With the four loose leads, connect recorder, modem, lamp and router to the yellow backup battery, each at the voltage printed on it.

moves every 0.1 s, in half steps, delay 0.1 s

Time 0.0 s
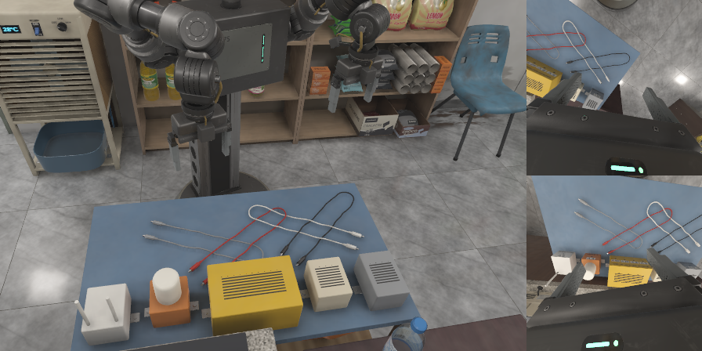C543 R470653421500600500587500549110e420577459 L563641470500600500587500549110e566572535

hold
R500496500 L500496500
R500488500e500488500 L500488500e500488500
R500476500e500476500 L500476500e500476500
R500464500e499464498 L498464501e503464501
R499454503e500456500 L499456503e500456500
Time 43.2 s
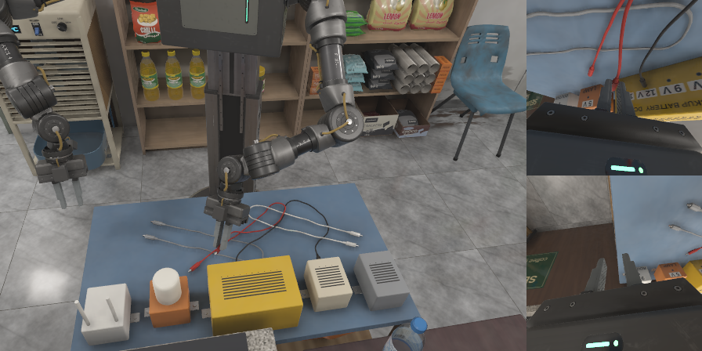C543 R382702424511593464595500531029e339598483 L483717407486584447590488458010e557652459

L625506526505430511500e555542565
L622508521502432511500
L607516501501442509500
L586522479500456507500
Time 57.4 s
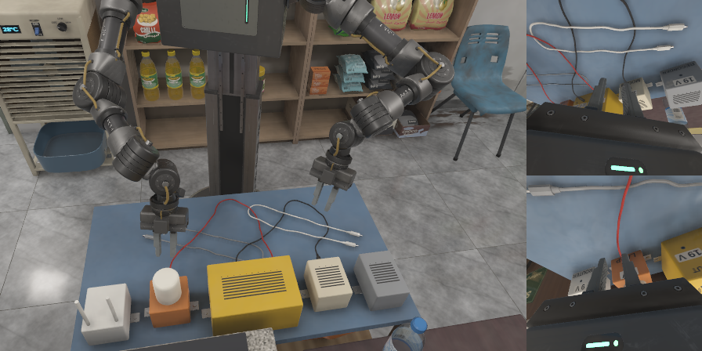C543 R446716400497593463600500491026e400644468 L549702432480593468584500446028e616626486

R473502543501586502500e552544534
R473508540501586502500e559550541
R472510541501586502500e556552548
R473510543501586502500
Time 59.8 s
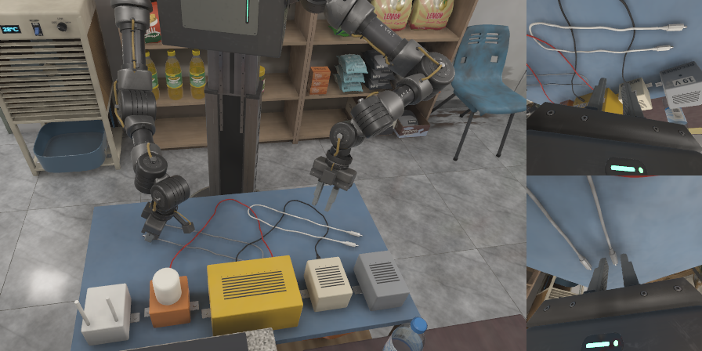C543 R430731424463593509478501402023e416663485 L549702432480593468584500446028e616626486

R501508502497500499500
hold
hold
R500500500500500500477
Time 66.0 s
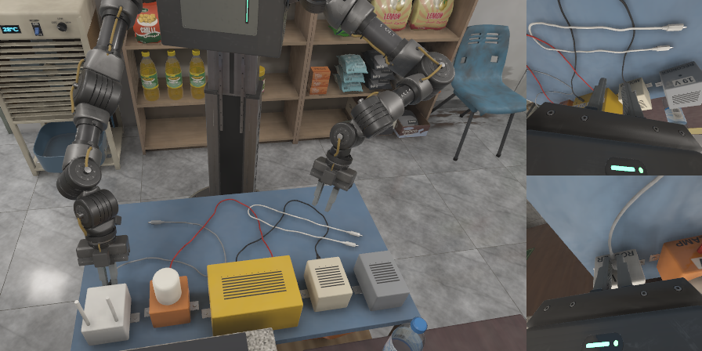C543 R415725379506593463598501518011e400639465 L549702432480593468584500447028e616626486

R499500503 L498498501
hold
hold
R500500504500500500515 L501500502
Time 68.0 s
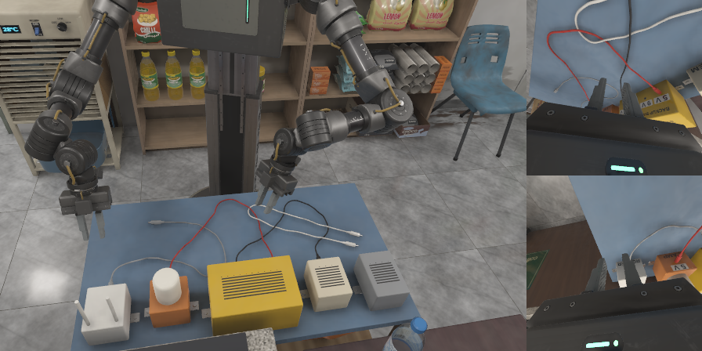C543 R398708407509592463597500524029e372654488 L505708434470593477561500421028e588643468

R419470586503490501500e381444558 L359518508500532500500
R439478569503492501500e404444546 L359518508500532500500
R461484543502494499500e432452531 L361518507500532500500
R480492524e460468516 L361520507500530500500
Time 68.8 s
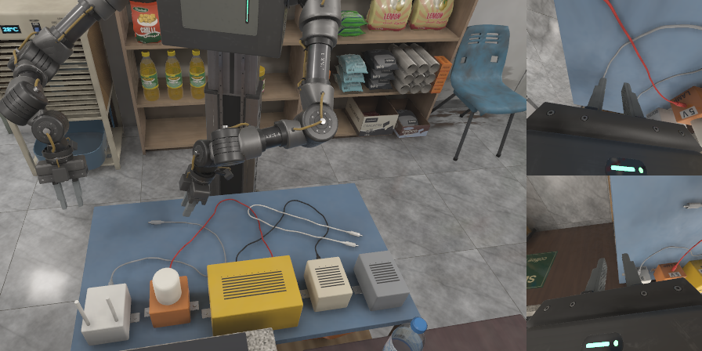C543 R382702424512593464595500531029e345642502 L450716437464593492522500402028e539649455

L398528507498522501500e395486509
L434532504498514501500
L468530501498508501500
L492522498
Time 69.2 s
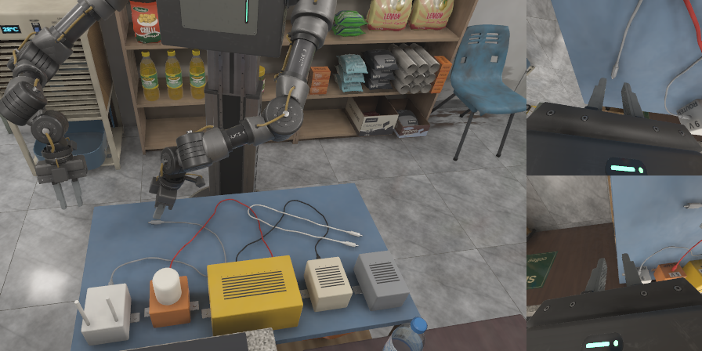C543 R382702424512593464595500531029e345642502 L432722438463593497508500400028e517646456

L502512499501500502500
L503506501
hold
hold
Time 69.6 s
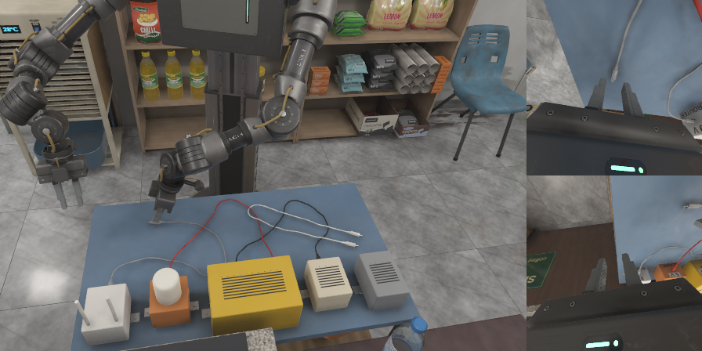C543 R382702424512593464595500531029e345642502 L431724438463593497508500400028e515646457

L500500500
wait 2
L500508500
L498518501500498500496
L497532502
L497540502500498500495
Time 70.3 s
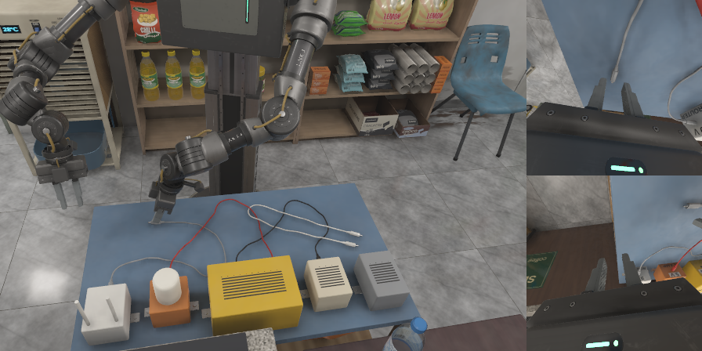C543 R382702424512593464595500531029e345642502 L431726438463593497508500400028e515647458

L496536500
L497524499
L498512501
hold
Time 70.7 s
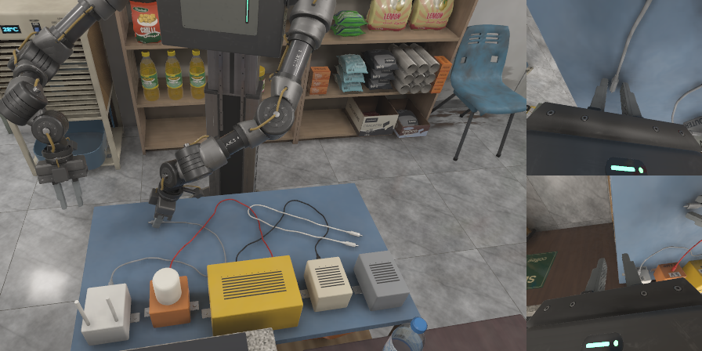C543 R382702424512593464595500531029e345642502 L430732438463593497509500400023e512649460

hold
L500500500500498500476
hold
L500500500500500500500
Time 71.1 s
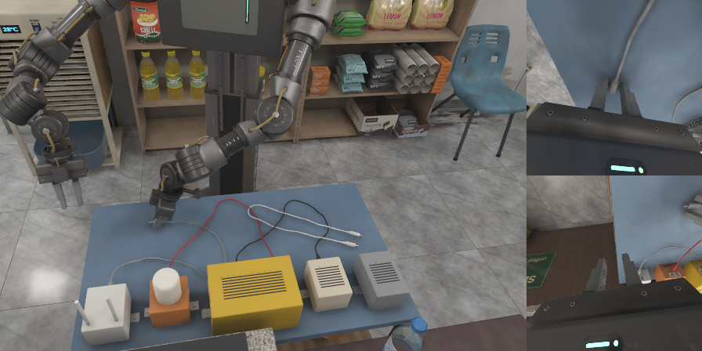C543 R382702424512593464595500531029e345642502 L430733438463593496510500400021e512649460

L501500502
hold
hold
L500490500
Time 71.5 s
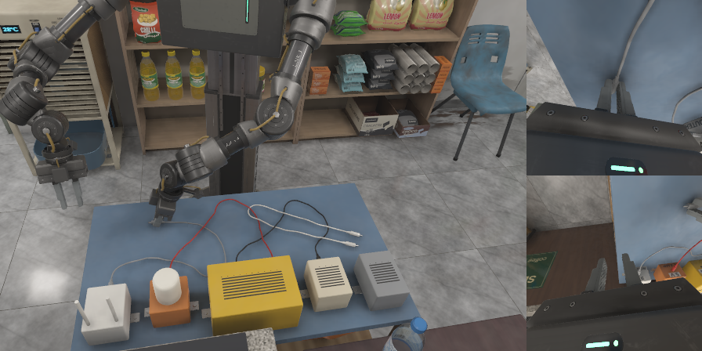C543 R382702424512593464595500531029e345642502 L430733438463593497509500400010e512649460

L502478499
L510452496500494500500
L525438491500484500500
L559442477500460500500
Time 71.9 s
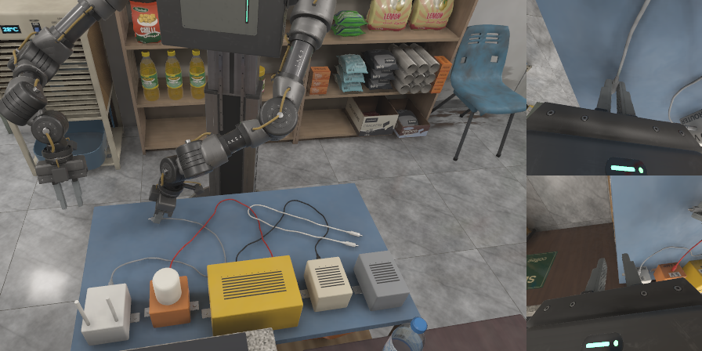C543 R382702424512593464595500531029e345642502 L431727438463593495512500401010e514648459

L594460465500438500500
L622480457500422500500e607530506
L629492454500416500500e601528514
L631500453500414500500
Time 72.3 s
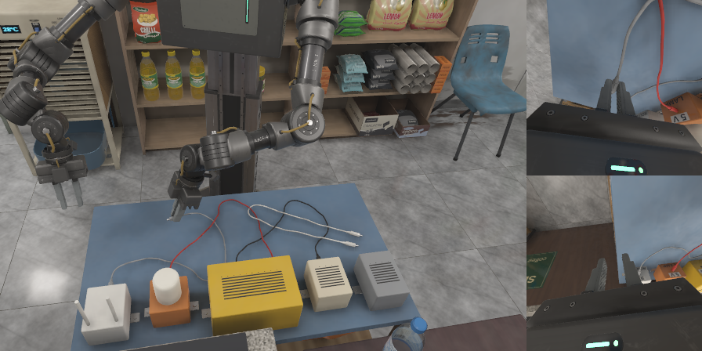C543 R382702424512593464595500531029e345642502 L450719431468593481551500414010e531652458

L630500451500412500500
L630498451499414498500
L630498451499414498500
L628500453499414498500e536514520
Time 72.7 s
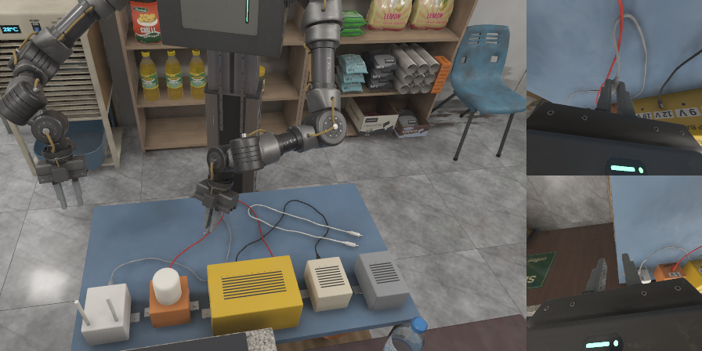C543 R382702424512593464595500531029e345642502 L475719422483593466590500456010e547657463

L627502451500416500500e527510516
L613506443500428500500e521500503
L593516437502444499500e517490494
L560520434499466498500e512480481
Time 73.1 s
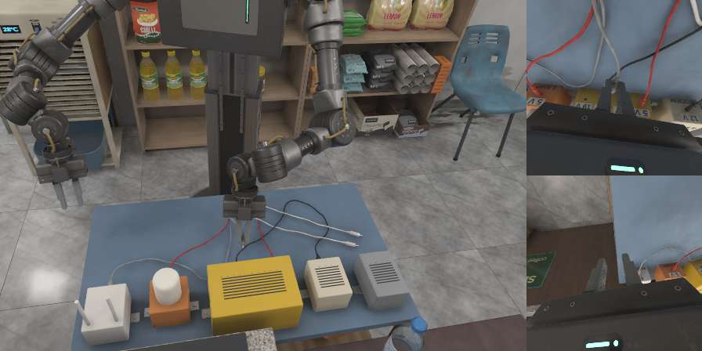C543 R382702424512593464595500531029e345642502 L498720412502593463600501507010e554659466

L534522441499484498500
L515518455
L507512470
L502506485
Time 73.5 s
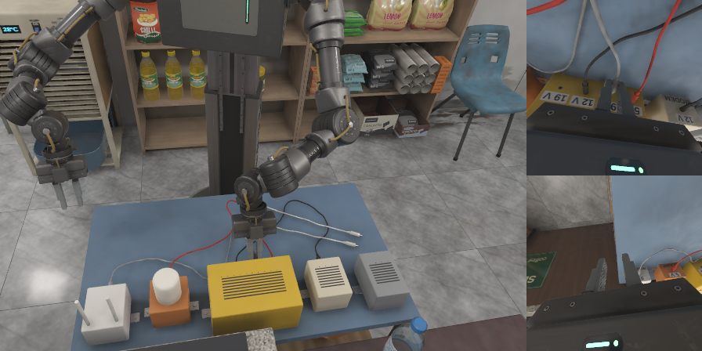C543 R382702424512593464595500531029e345642502 L505724401507593463598499519010e555655462

L500502493
L499500498500500500500
hold
hold
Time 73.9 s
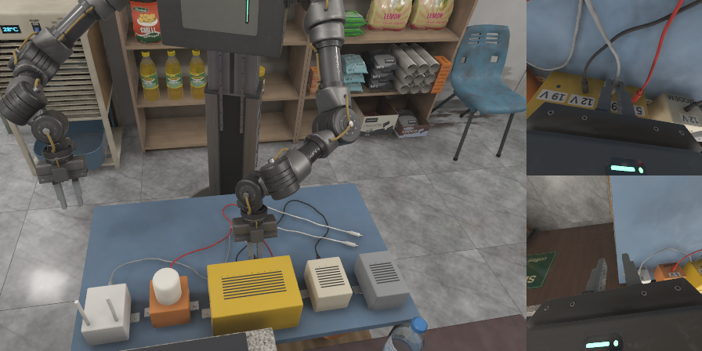C543 R382702424512593464595500531029e345642502 L505724400507593463598500518010e555654461

hold
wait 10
L501500494
L501500487501500502500
L501500483
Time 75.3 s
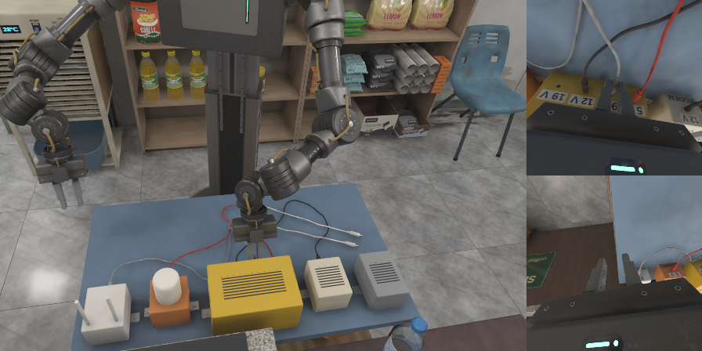C543 R382702424512593464595500531029e345642502 L505724399507593463598500518010e555654461

L501500483
L502500485
L502498485
L503498482
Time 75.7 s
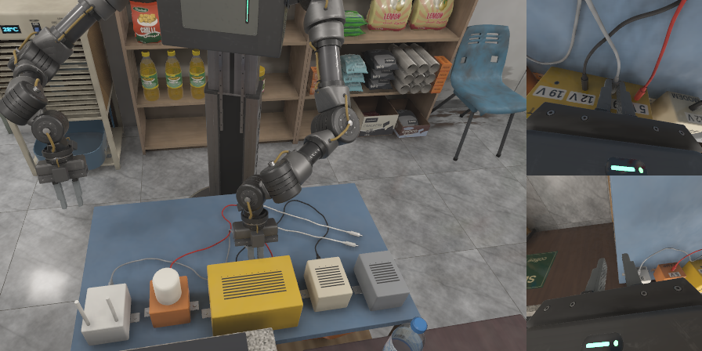C543 R382702424512593464595500531029e345642502 L505724397507593464598500519010e554653460

L503500479
L504500476
L506500475
L504500481
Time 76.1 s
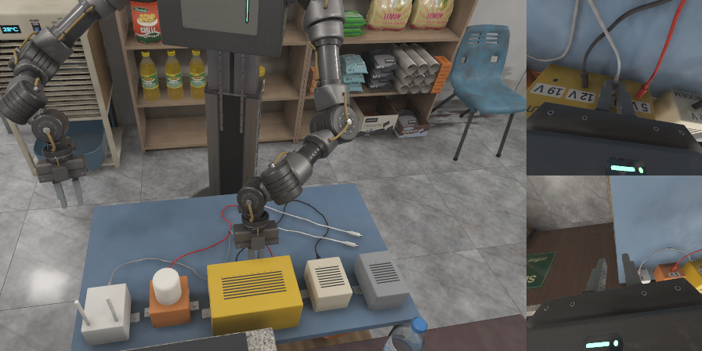C543 R382702425512593464595500531029e345642502 L506724395507593465598500518010e553652459

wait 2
L503500482
hold
L503500486
L500500493
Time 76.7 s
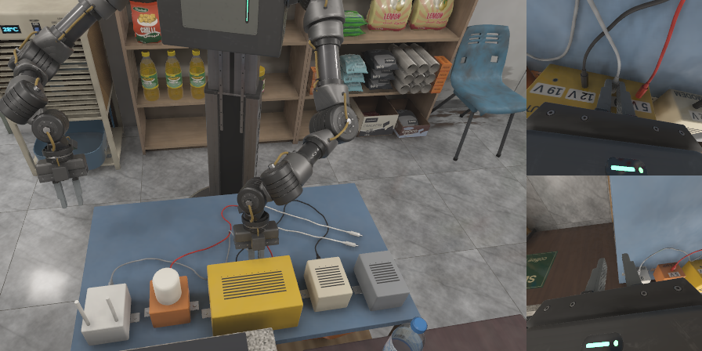C543 R382702425512593464595500531029e345642502 L506724395507593465598500518010e553652458

L499500498
L499500503
hold
L499500503
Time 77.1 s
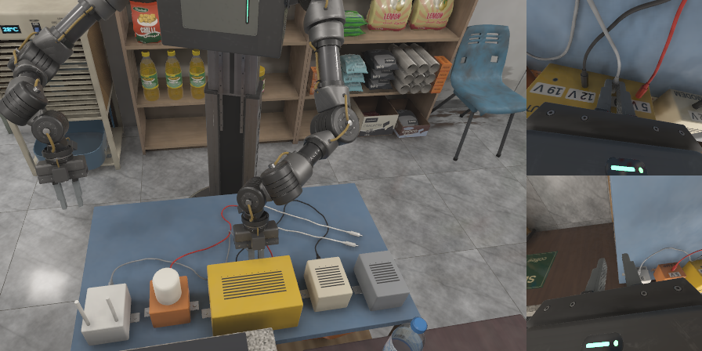C543 R382702424512593464595500531029e345642502 L506724395507593464598500519010e553652459

hold
hold
L498500504500500500515
hold
hold
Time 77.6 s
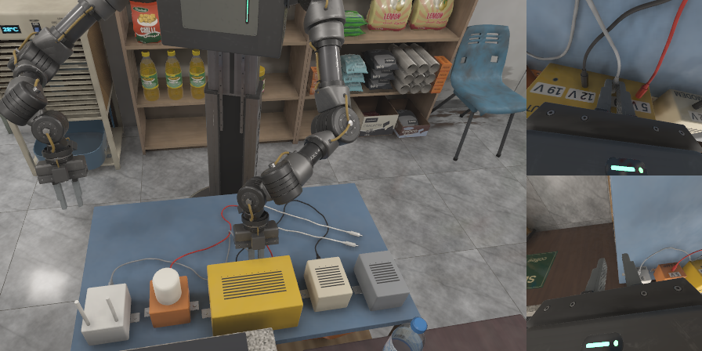C543 R382702424512593464595500531029e345642502 L506724395507593463598500519010e554653459

hold
hold
R500500500 L501496506
L501488516
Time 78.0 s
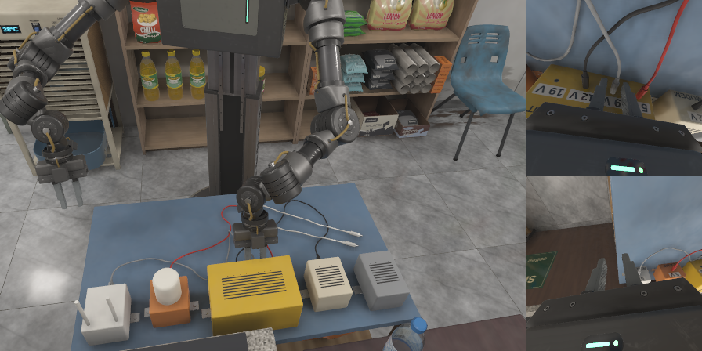C543 R382702424512593464595500531029e345642502 L505724395507593463598500519025e554653460

L500474533500498500500
L500464545500496500500
L501474535e492528529
L500488514e483536537
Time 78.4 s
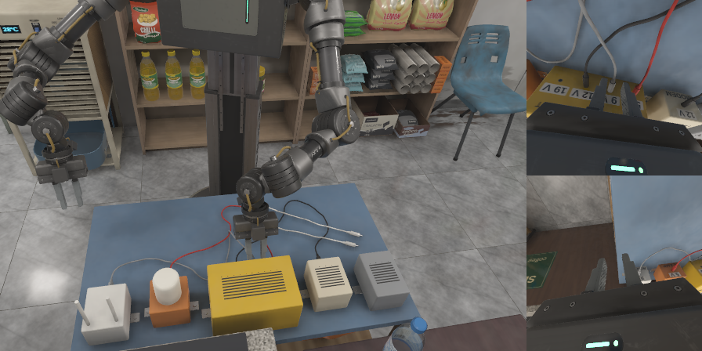C543 R382702424512593464595500531029e345642502 L506720401507593463598500520025e555655462

L499500503e478542544
Le478542547
Le481538545
Le484534543
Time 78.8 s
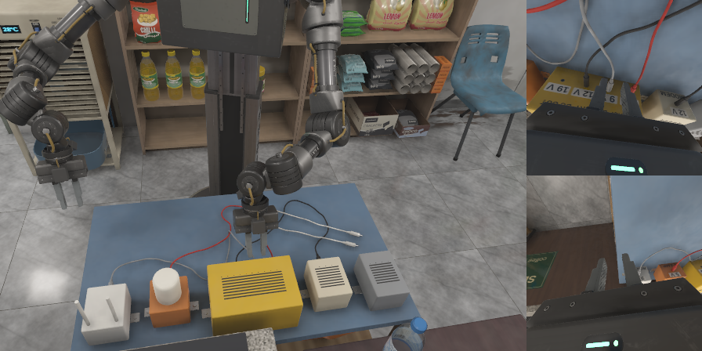C543 R382702424512593464595500531029e345642502 L505719403507593464598500520025e551663470

Le488530541
Le488528538
Le491524534
Le492520533
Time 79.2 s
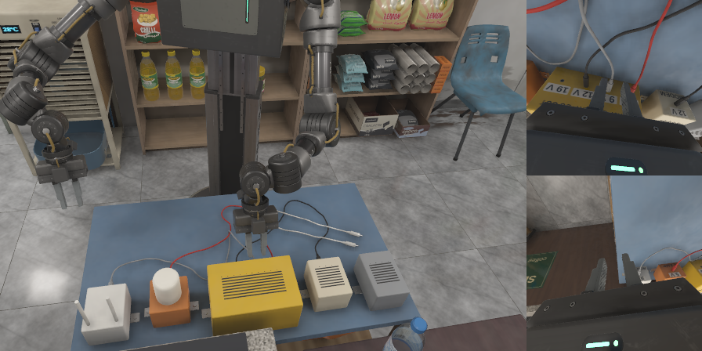C543 R382702424512593464595500531029e345642502 L506719403507593464598500520025e548669478

Le495516529
L516492518499492498503
L544478543499478498500
L579474559500462500500
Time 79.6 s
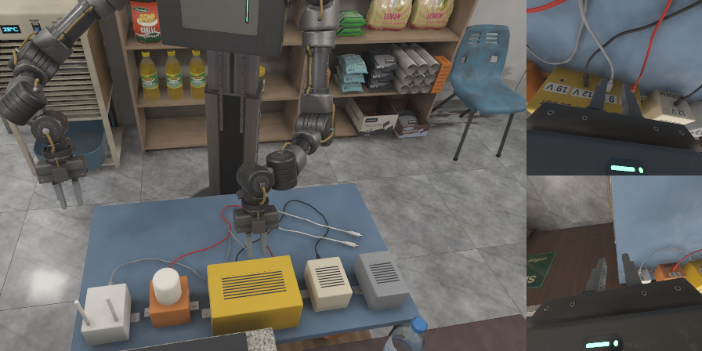C543 R382702424512593464595500531029e345642502 L506718404508593464598500522025e546672484

L611486553500448500500
L631500543499438498500
L642508534499434498500
L641510532500436500500
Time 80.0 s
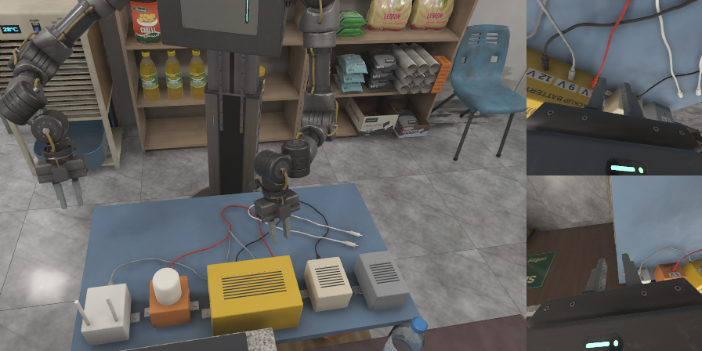C543 R382702424512593464595500531029e345642502 L525715414519593468586500551028e553677496

L641508532500436500500
L640508535501434497500
L639508533501436497500
L627514529501442497500
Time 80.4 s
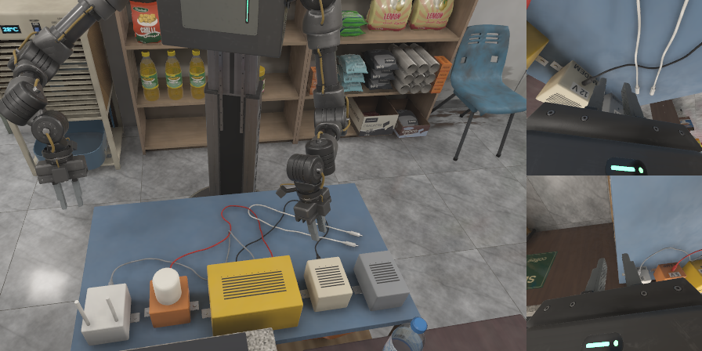C543 R382702424512593464595500531029e345642502 L553717421530593479556500583028e562677503

L605522521500452500500
L570528510500466500500
L537528503
L512520497499494498500
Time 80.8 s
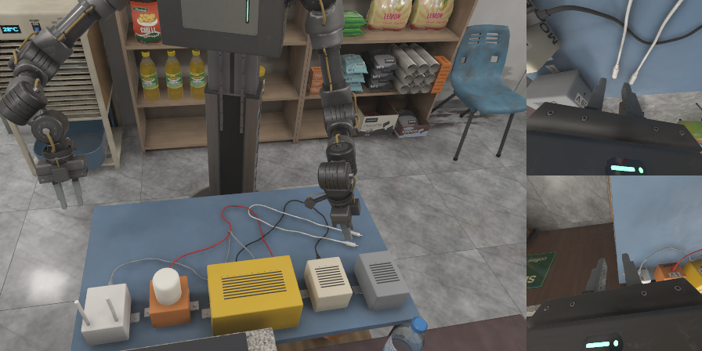C543 R382702424512593464595500531029e345642502 L574721425535593491525500597028e568676506

L501512497
hold
hold
hold
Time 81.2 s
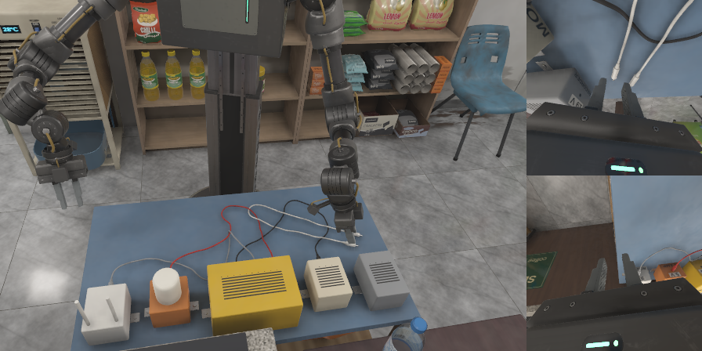C543 R382702424512593464595500531029e345642502 L575724425536593491522500597028e570676505

L500506500
L500512500500500500497
L500522500
L499528498
L499532498
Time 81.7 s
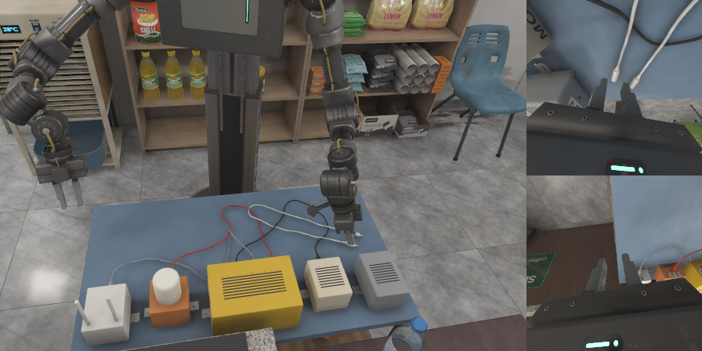C543 R382702424512593464595500531029e345642502 L575726425536593492522500597025e570676505

L500530500
L500524500
L500516500500502500497
hold
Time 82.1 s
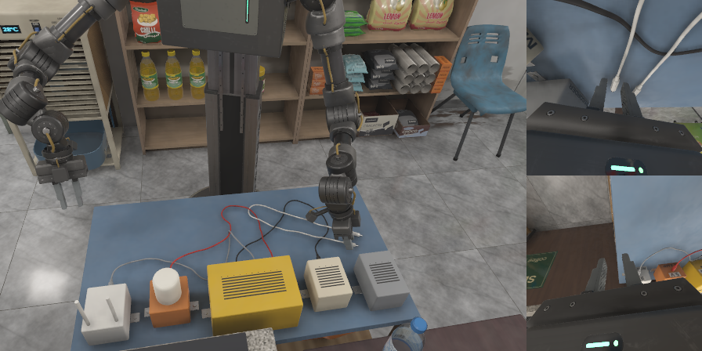C543 R382702424512593464595500531029e345642502 L575732424536593492522500597025e570675505

L500502500
hold
L498500501500500500478
hold
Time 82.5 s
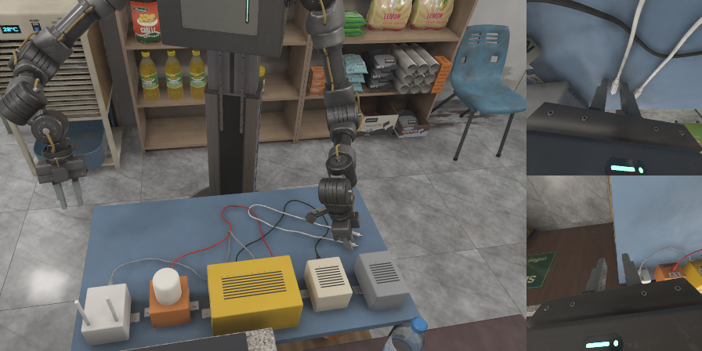C543 R382702424512593464595500531029e345642502 L575733424536593491523500597016e571675505

hold
hold
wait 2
L500490500
L500478500
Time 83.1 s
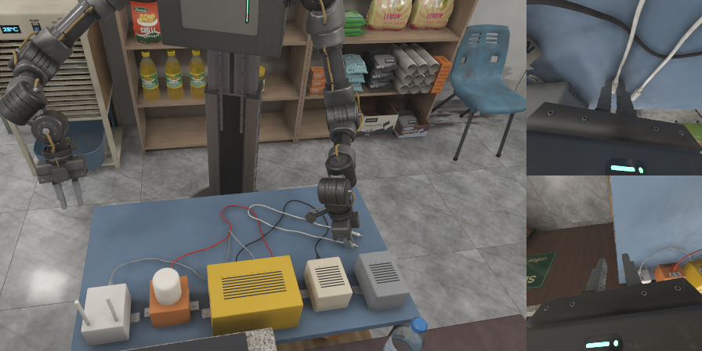C543 R382702424512593464595500531029e345642502 L575733424537593491523500597010e571675505

L500456500
L492438498500502500500
L464428495500512500500
L429436488502524499500
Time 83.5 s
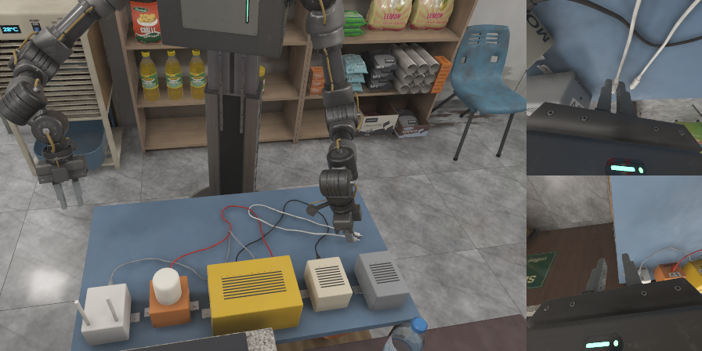C543 R382702424512593464595500531029e345642502 L574724424536593491524500597010e570676505

L397460482502534499500
L377486478500540500500
L369502476500544500500
L367504477501546502500
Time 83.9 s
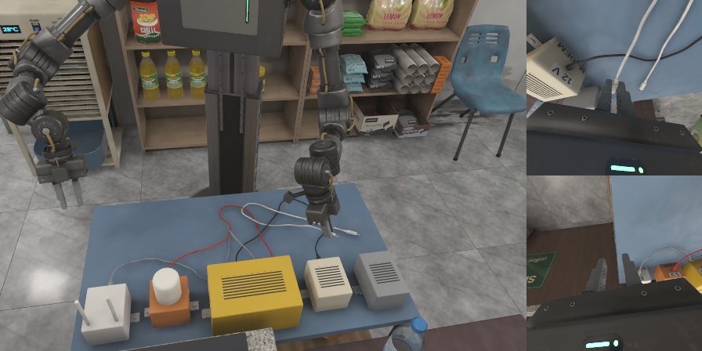C543 R382702424512593464595500531029e345642502 L554717421534593483546500589010e564676502

L367504477501546502500
L366504478499546503500
L366504478498546501500
L366502478499546503500
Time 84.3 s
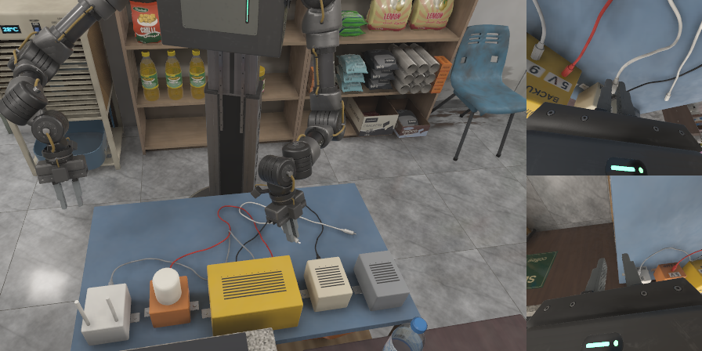C543 R382702424512593464595500531029e345642502 L528718416527593473571500570010e557676495

L367502477501546502500
L366504478501546502500
L366504478500546500500
L369504476500544500500
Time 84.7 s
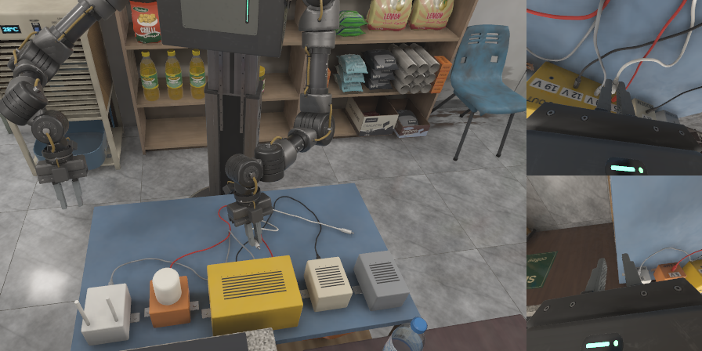C543 R382702424512593464595500531029e345642502 L501719411517593467589499545010e546674487

L387510462499540503500e439466441
L412516449499532503500
L452522443501520502500
L482522445501510502500
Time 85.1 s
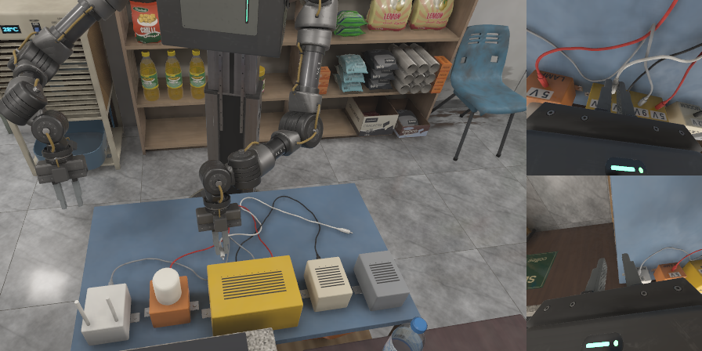C543 R382702424512593464595500531029e345642502 L481721403509593463598499521010e534667475

L503518456
L507512470
L505506485
L503502493
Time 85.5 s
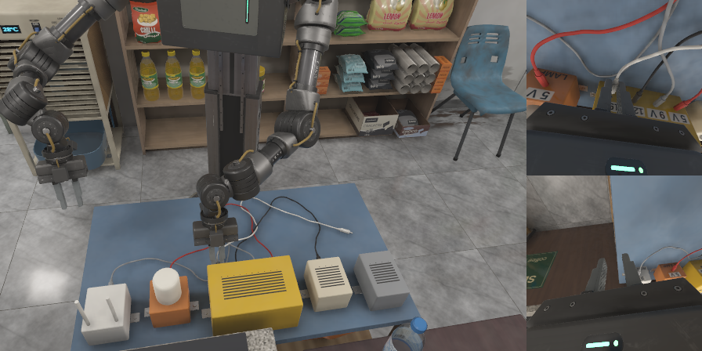C543 R382702424512593464595500531029e345642502 L480724395507593463598500518010e530662469

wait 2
L500500500
hold
L500500496
L501500490
L503498486
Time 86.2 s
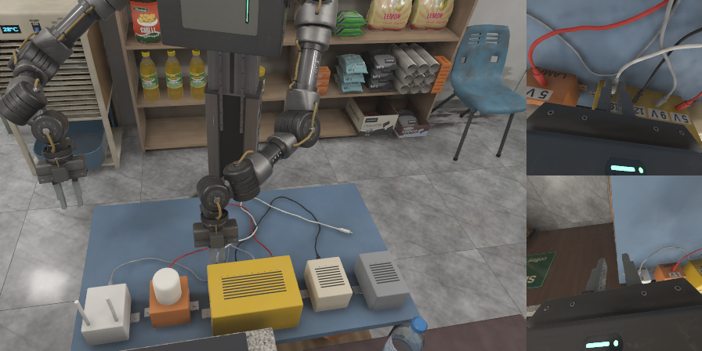C543 R382702424512593464595500531029e345642502 L480725395507593463598500519010e530661468

L502498485
L504498483
L504500483
L503500482
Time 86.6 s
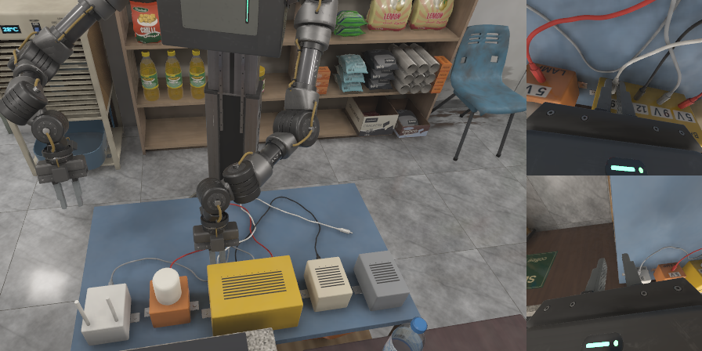C543 R382702424512593464595500531029e345642502 L481724392507593464598500519010e529660466

L503500479
L504500476
L505500473
L503500479
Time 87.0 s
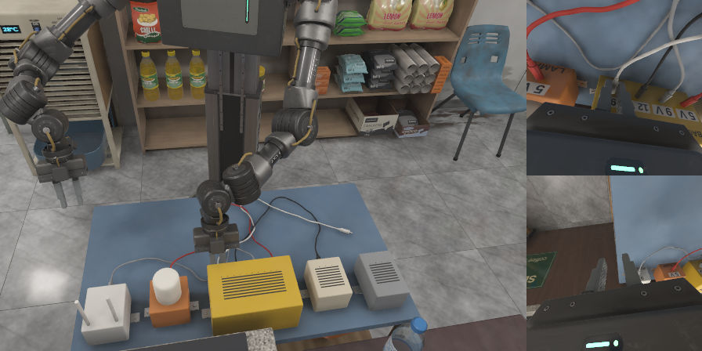C543 R382702425512593464595500531029e345642502 L481724391507593465598500519010e528658465

hold
hold
hold
L501500487
